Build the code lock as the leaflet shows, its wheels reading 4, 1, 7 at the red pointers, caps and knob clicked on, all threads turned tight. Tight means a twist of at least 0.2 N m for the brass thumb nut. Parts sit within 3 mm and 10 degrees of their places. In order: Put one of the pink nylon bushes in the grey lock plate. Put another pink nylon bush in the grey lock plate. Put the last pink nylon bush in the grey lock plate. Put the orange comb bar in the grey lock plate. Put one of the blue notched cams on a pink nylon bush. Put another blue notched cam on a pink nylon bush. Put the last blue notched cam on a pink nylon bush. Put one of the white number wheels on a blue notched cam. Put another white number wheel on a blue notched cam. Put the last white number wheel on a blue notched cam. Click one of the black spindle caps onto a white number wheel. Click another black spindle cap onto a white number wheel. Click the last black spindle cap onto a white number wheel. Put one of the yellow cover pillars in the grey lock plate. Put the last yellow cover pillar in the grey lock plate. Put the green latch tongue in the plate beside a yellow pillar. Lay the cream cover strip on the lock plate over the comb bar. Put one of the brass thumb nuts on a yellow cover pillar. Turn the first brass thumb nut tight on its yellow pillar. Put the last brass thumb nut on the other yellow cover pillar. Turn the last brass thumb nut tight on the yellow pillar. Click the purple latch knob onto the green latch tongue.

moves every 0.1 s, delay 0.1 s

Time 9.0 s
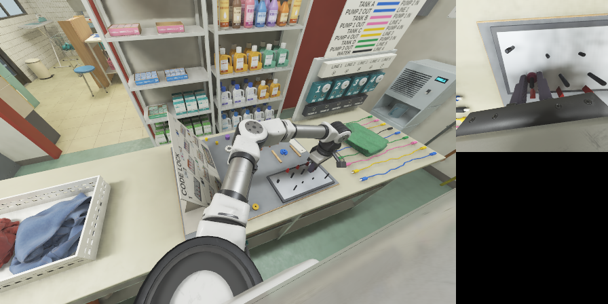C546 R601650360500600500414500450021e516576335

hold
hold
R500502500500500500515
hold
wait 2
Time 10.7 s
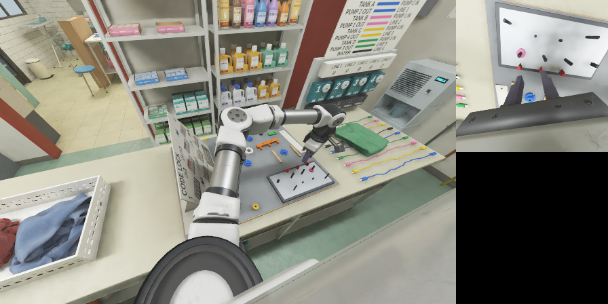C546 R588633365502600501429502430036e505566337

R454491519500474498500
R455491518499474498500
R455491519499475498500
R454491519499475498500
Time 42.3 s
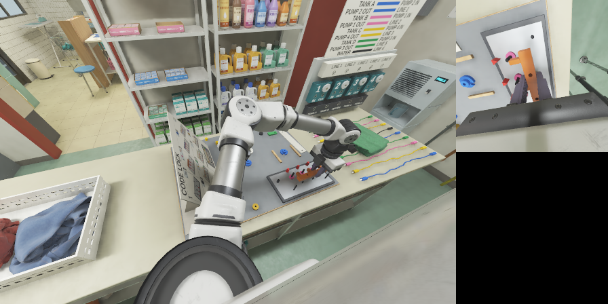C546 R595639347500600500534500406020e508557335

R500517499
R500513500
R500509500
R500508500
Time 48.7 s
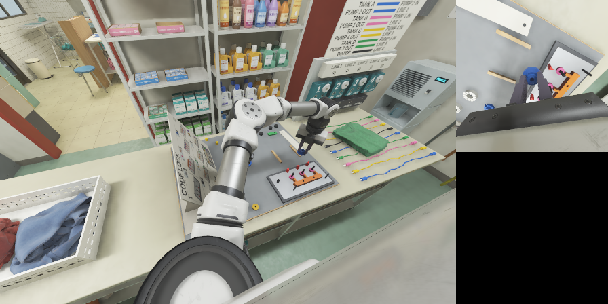C546 R591633374500600500586500450021e512559334

R522504469500484500500
R517506476499488500500
R510504487499493500500
hold
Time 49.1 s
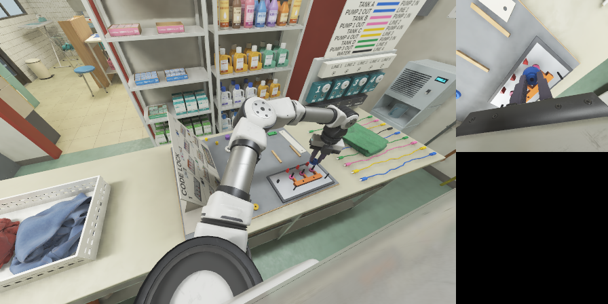C546 R600635361500600499596500471021e517558333

R500500500
hold
R500501500
R500505500501500499500
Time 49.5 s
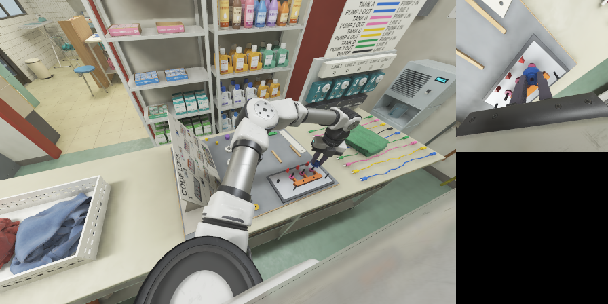C546 R601635360500600499596500473021e518558332

R500509499501499499500
R500509499
R500508500
R500508500
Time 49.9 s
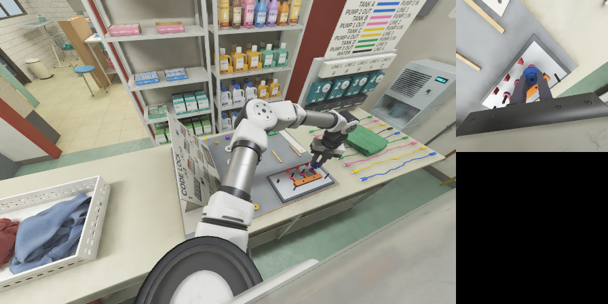C546 R601638360500600500596500474021e517559333

R500510500
R500513500
R500515500
R500512500
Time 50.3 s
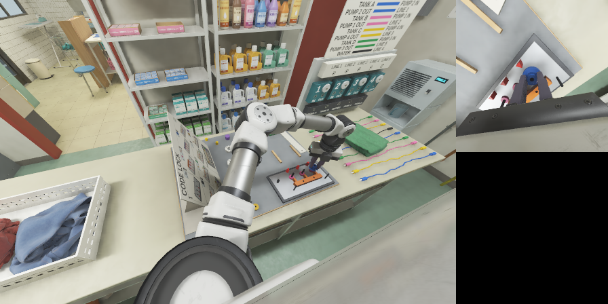C546 R601643360500600500596500474021e518561333

R500508500
hold
hold
R500502500500500500514
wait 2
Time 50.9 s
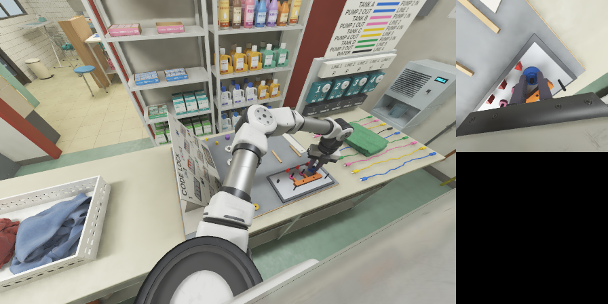C546 R601646360501600500596500474021e518563333

hold
R500501500
hold
hold
hold
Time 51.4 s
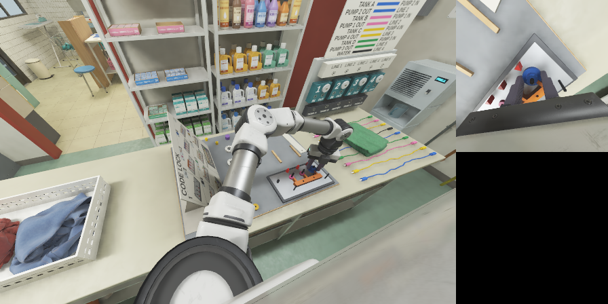C546 R601646360500600500596500474035e518563333

R499486501
R495473504500499500500
R483473515500497500500
R470483526500495500500
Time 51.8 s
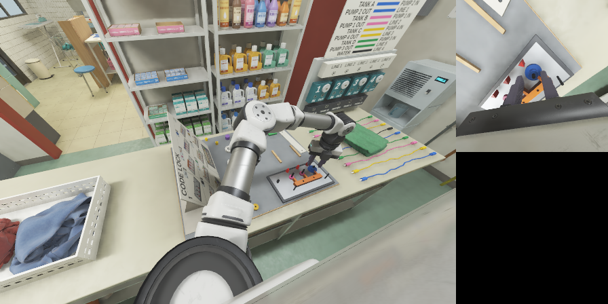C546 R600639361501600500597499475035e517560333

R464491533499494500500
R462496533499494500500
R461499533500494501500
R461500534500495501500
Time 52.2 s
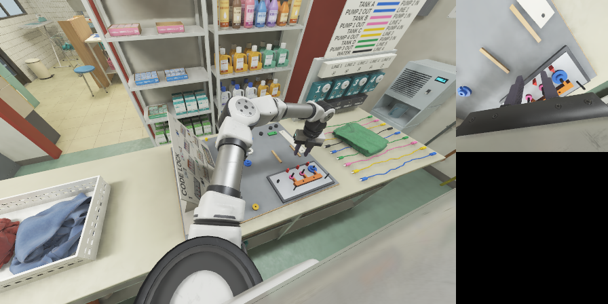C546 R585636375501600499599499483035e507558335

R461501535500495500500
R461501535500494500500
R461500534501494500500
R462499534501494500500
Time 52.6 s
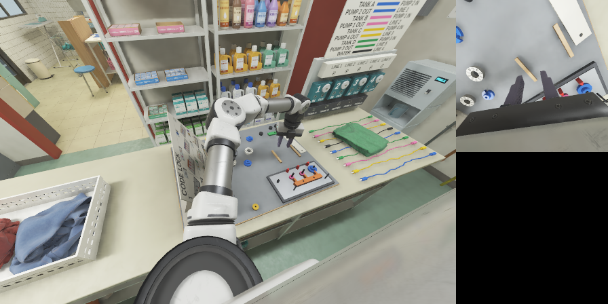C546 R568636389500600499600500491035e498559336

R462500534500494500500
R462501534500494501500
R461502534500494501500
R462502534501494500500
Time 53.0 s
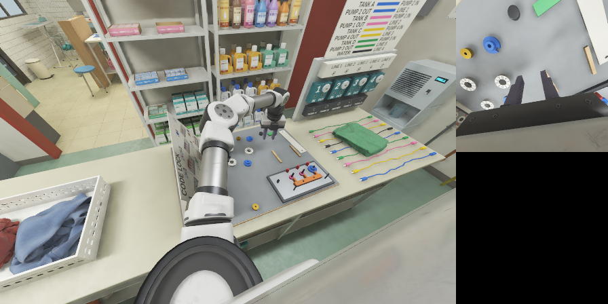C546 R552636404500600500600500500035e494562337

R462505534501494500500
R464510532500494500500
R472515525500496500500
R482518517501497501500
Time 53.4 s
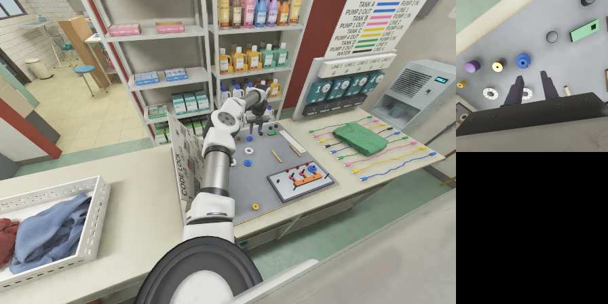C546 R537639418501600499600499509035e495569338

R492513508
hold
R499500501
hold
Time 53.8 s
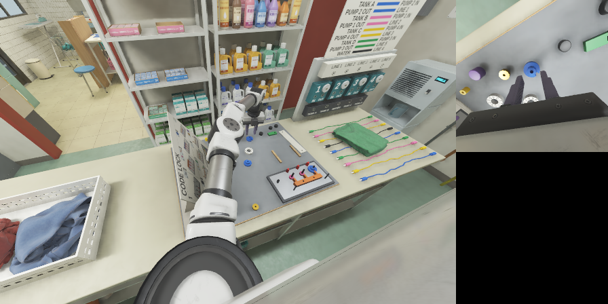C546 R533644421500600500599500510035e498574338

R500500500
hold
R500501500
R500507500
R501513500
